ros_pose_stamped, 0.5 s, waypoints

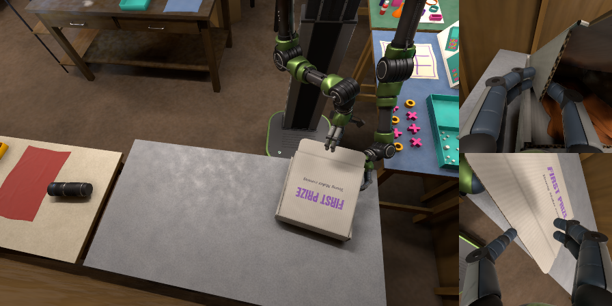R 506 42 1013, 61 -8 -79, 67 -49 56, 59, tips 0 -39 146, 12 37 147, -12 37 146. L 624 162 891, 96 -26 -1, -26 -95 15, 0, tips 0 7 145, 12 -8 145, -12 -11 146. Base. Camera 1068 -212 1943, -45 -15 -88, -15 98 -9
right_pose: {position: {x: 0.5057, y: 0.0423, z: 1.0128}, orientation: {x: 0.822, y: 0.468, z: 0.260, w: 0.194}}
right_gripper: {position: 0.0589}
right_thumb: {thumb_x: 0.0000, thumb_y: -0.0393, thumb_z: 0.1458}
right_index: {index_x: 0.0115, index_y: 0.0367, index_z: 0.1465}
right_middle: {middle_x: -0.0115, middle_y: 0.0366, middle_z: 0.1465}
left_pose: {position: {x: 0.6243, y: 0.1621, z: 0.8910}, orientation: {x: 0.709, y: -0.040, z: 0.688, w: 0.148}}
left_gripper: {position: 0.0000}
left_thumb: {thumb_x: 0.0000, thumb_y: 0.0065, thumb_z: 0.1446}
left_index: {index_x: 0.0115, index_y: -0.0083, index_z: 0.1454}
left_middle: {middle_x: -0.0115, middle_y: -0.0110, middle_z: 0.1462}
base: {forward: 0.0000, left: 0.0000, turn_left: 0.000}

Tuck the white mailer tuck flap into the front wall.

right_pose: {position: {x: 0.5154, y: 0.0300, z: 1.0120}, orientation: {x: 0.821, y: 0.468, z: 0.260, w: 0.196}}
right_gripper: {position: 0.0562}
right_thumb: {thumb_x: 0.0000, thumb_y: -0.0363, thumb_z: 0.1452}
right_index: {index_x: 0.0115, index_y: 0.0370, index_z: 0.1465}
right_middle: {middle_x: -0.0115, middle_y: 0.0374, middle_z: 0.1465}
left_pose: {position: {x: 0.6234, y: 0.1626, z: 0.8899}, orientation: {x: 0.710, y: -0.039, z: 0.687, w: 0.149}}
left_thumb: {thumb_x: 0.0000, thumb_y: -0.0004, thumb_z: 0.1419}
left_index: {index_x: 0.0115, index_y: -0.0072, index_z: 0.1448}
left_middle: {middle_x: -0.0115, middle_y: 0.0029, middle_z: 0.1395}
base: {forward: 0.0001, left: 0.0000, turn_left: 0.000}
